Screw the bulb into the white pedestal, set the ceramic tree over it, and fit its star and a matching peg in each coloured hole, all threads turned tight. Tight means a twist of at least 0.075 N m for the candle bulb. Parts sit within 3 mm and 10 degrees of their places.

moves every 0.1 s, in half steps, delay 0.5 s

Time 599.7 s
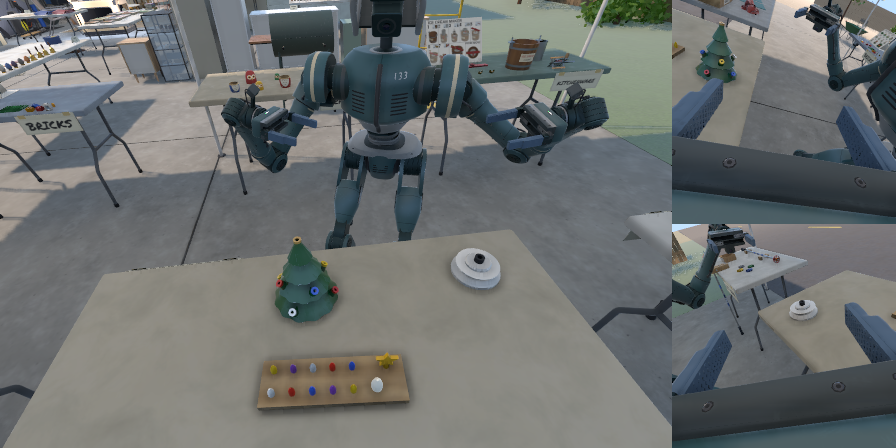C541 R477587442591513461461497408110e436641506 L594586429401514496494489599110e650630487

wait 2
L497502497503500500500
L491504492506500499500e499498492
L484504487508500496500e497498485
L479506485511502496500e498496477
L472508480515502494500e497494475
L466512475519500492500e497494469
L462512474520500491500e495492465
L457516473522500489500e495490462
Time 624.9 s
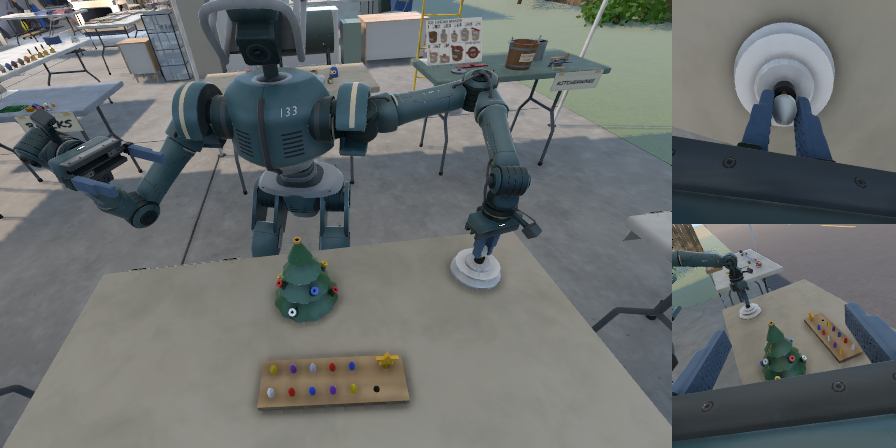C541 R406572373595513472472497404110e354632423 L586648385500600499400500502021e588571456

L501502498501616498500
L501502498503614500500
L503502500503614500500
L503502500502614501500e500502500
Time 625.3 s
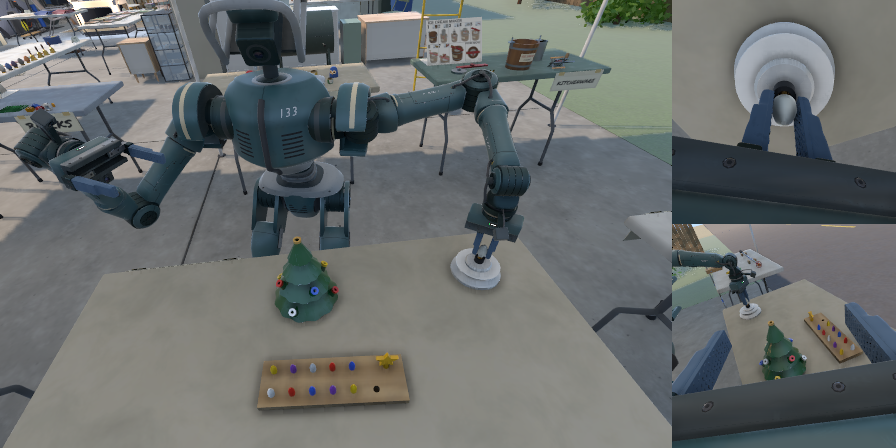C541 R406572373595513472472497404110e354632423 L586648385501600500426501568021e588571456

L503502500502614501500
L503502500501614498500
L503502500501614498500e501506498
L503502500501610498500
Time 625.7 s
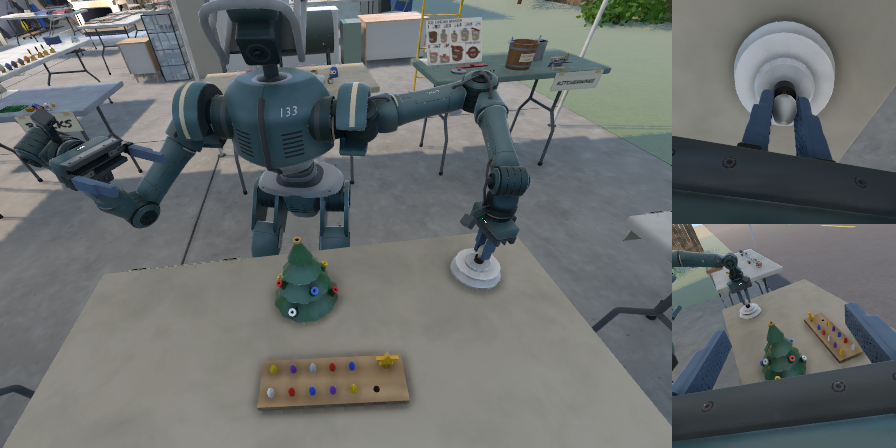C541 R406572373595513472472497404110e354632423 L586648385501600500511500599021e588571456

L503502500501600498500
L503502500501562498500
L503502500501524498500
hold
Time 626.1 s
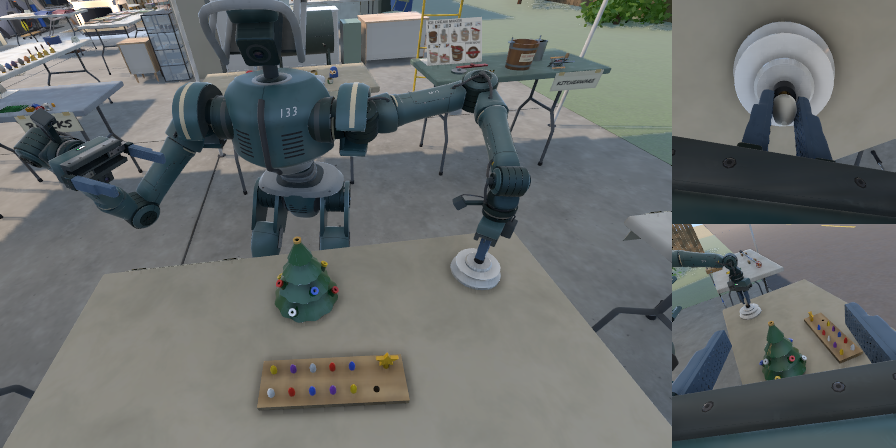C541 R406572373595513472472497404110e354632423 L586648385501600499574500567021e588572456

hold
L503502500501498498510
hold
hold
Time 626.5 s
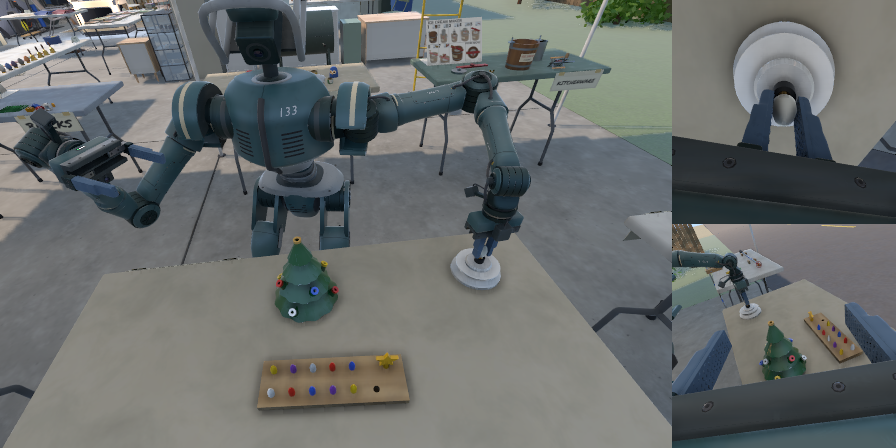C541 R406572373595513472472497404110e354631423 L586648385500600500599500516021e588572456

hold
L499500502500492500500
L500498500498454499500
L500498500498412499500e499500502
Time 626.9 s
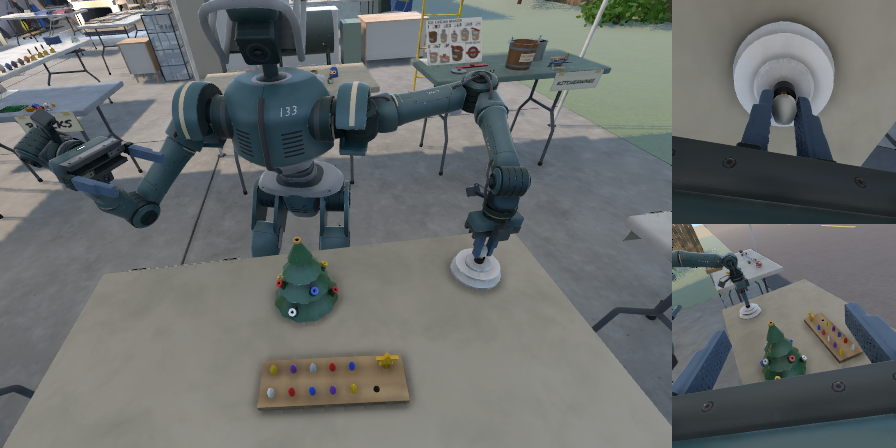C541 R406572373595513472472497404110e354631423 L586649385500600500599500515030e588572456

L500498500500392500500
L500500500499388502500
L500500500497386500500e500502503
L500500500498386499500
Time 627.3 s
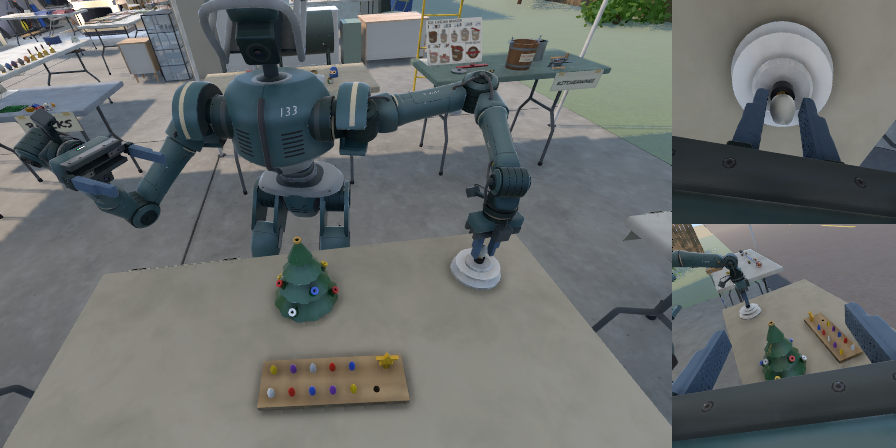C541 R406572373595513472472497404110e354631423 L586649385501600500596499528031e588572456

L498500499500386500500
L500500500500386500500
L500500500497386500500e500504503
L500500500497386500500
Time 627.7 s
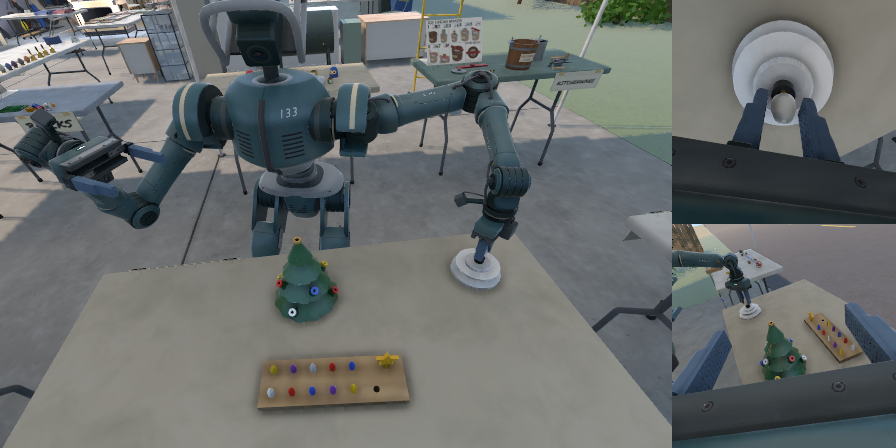C541 R406572373595513472472497404110e354632423 L587648385501600500546500589031e588572456

L500500500498388499500
L500500500500386500500
L500500500498388499500
L500500500498388499500e500504500
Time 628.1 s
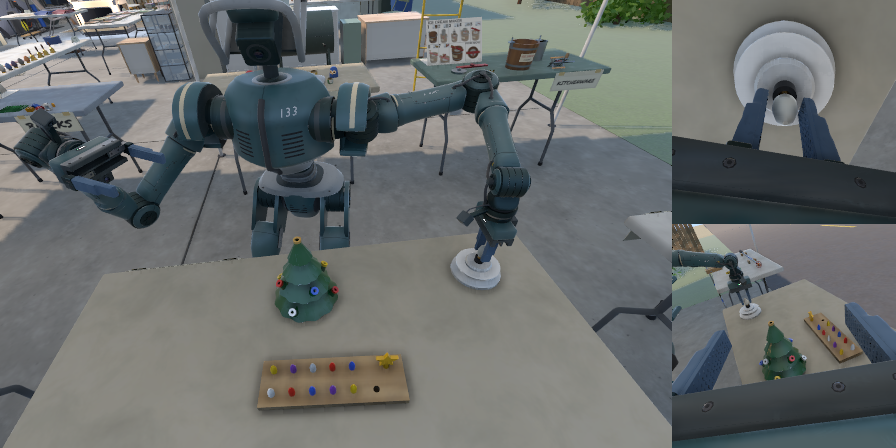C541 R406572373595513472472497404110e354632423 L586648385501600500476500597031e588571456

L500500500497386500500
L500500500497386500500
L500500500500386500500
L500500500500388500500e501504498
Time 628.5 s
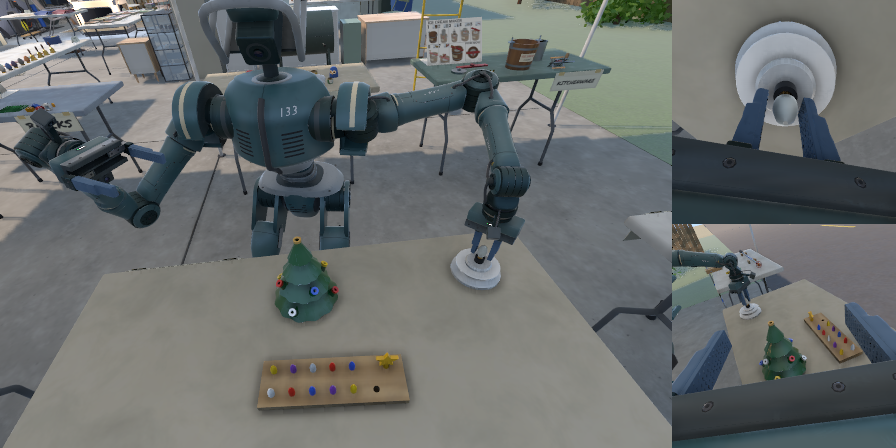C541 R406572373595513472472497404110e354631423 L586648385501600500408501539031e588571456

L500500500498388499500
L500500500497386500500
L500500500497386500500
L500500500500386500500
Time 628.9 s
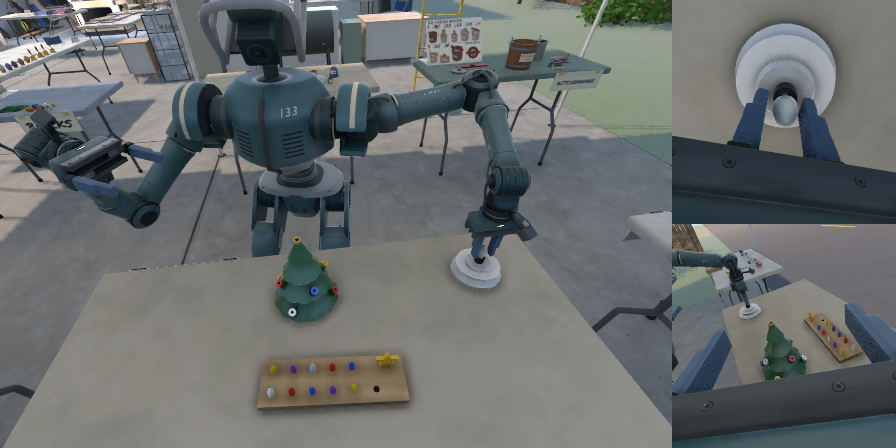C541 R406572373595513472472497404110e354632423 L586648385501600500405501468031e588570456

L500500500500386500500e500500500
L500500500500386500500
L500500500498386499500
L499500502498386499500e500500500
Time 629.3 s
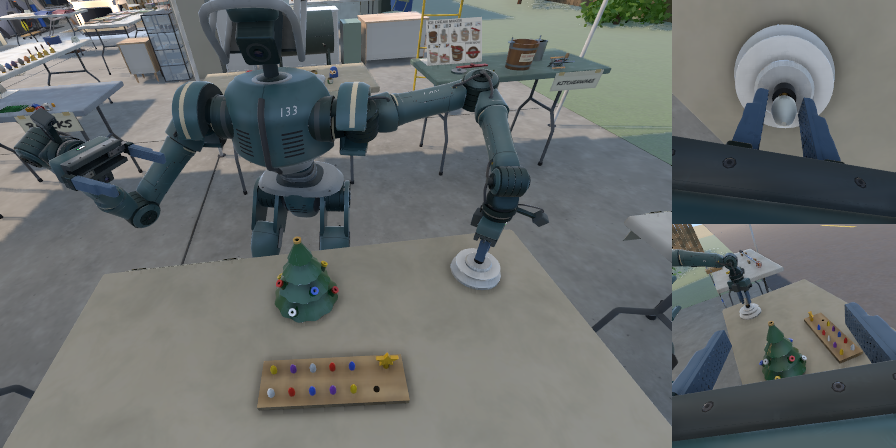C541 R406572373595513472472497404110e354631423 L586648385501600500459500409031e588570456

L500500500497386500500
L500500500499394502500
L500500500500432500500
L498500499500476500500
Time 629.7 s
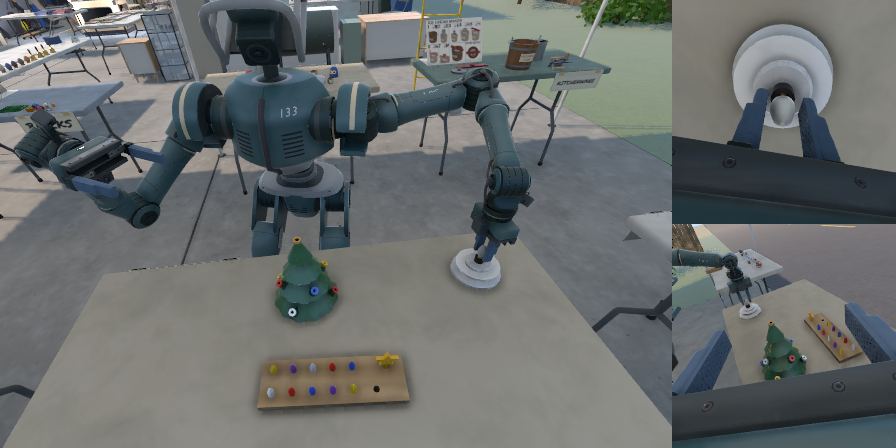C541 R406572373595513472472497404110e354632423 L587648385501600500539500408031e588570455

L500500500500496500500
hold
L500500500500500500484
hold
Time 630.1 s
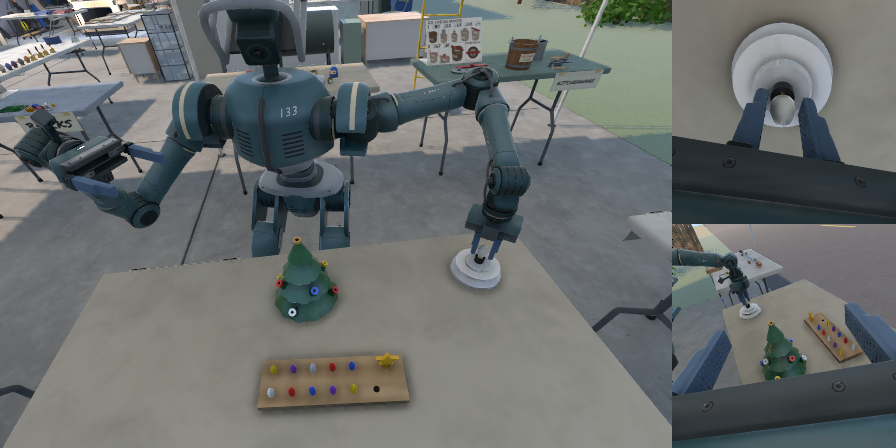C541 R406572373595513472472497404110e354632423 L586648385501600500593499464031e588569455

hold
hold
L501500498500508500500
L501502498500546500492e500504503
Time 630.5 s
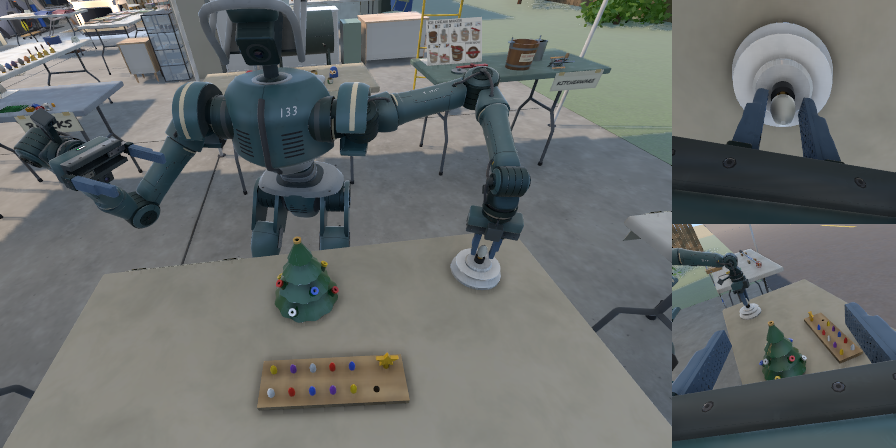C541 R406572373595513472472497404110e354632423 L586648385501600500594499466027e588569455

L501502498500588500500
L501502498500610500500
L501502498502616501500e502506501
L501502498503616500500
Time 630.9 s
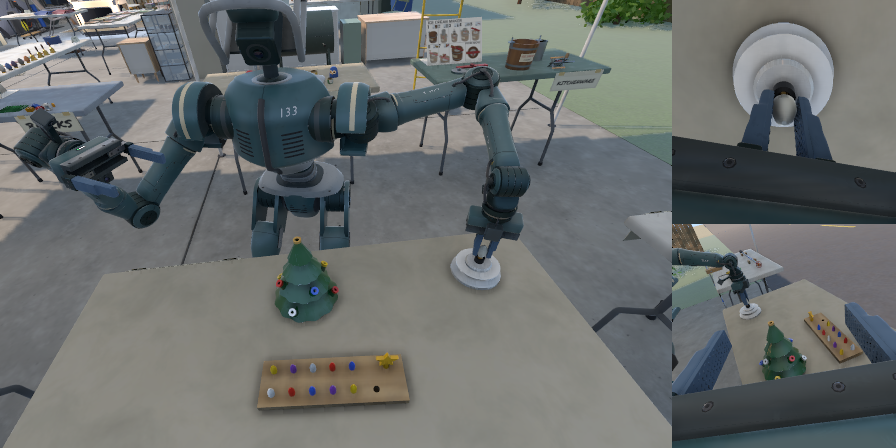C541 R406572373595513472472497404110e354632423 L586648385501600500592499461021e588569455

L501502498501614498500
L500502500500614500500
L500502500503614500500e501508498
L500502500503614500500
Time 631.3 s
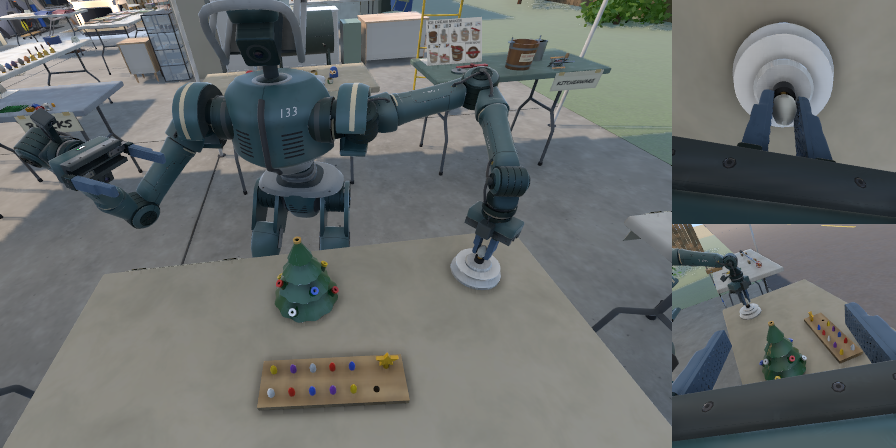C541 R406572373595513472472497404110e354632423 L586648385501600500537500407021e588570456

L500502500503616500500
L500502500503614500500
L500502500503614500500e501506498
L500502500500612500500
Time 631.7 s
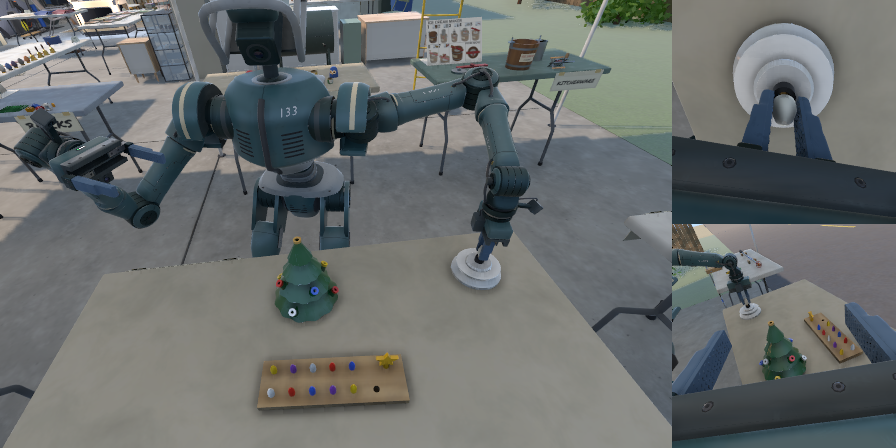C541 R406572373595513472472497404110e354632423 L586648385501600500467500406021e588570456

L500502500500614500500
L500502500501614498500
L500502500501616498500e500502500
L501502498503616500500
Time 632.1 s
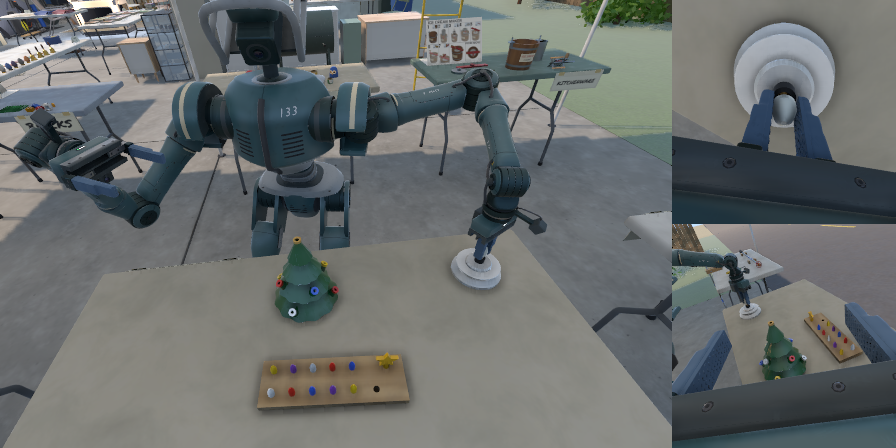C541 R406572373595513472472497404110e354632423 L586648385501600500408501461021e588571456

L501502498503614500500
L500502500500614500500e500504500
L500502500500612500500
L500502500502598501500
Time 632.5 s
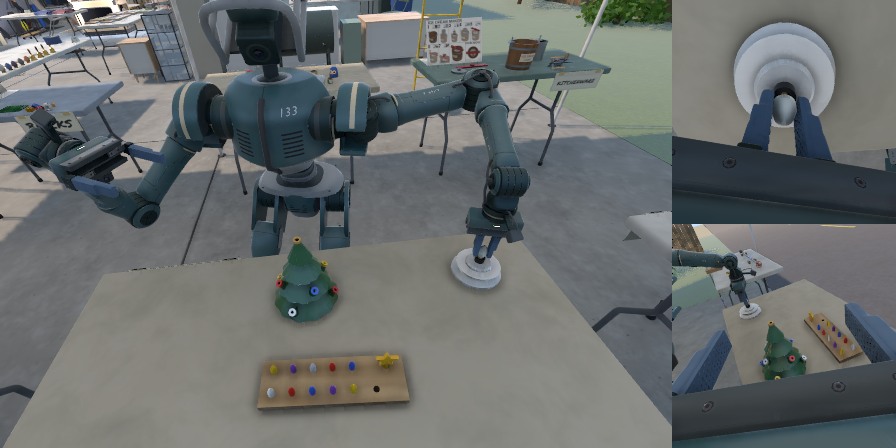C541 R406572373595513472472497404110e354632423 L586649385501600500414501551021e588571456

L500502500503580500500
L500502500503560500500e501506498
L500502500503548500500
L500502500502540501500
